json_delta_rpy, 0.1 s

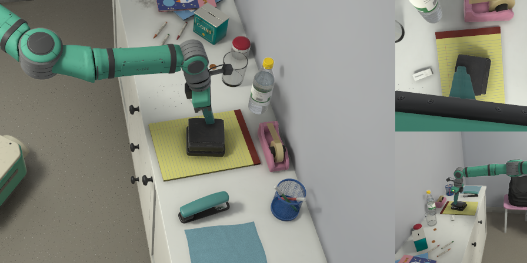R 861 204 75, 22 12 -97, 46 -89 -1, 0. Camera 1237 -897 1539, -21 57 -80, 90 44 8

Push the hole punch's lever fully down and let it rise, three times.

{}
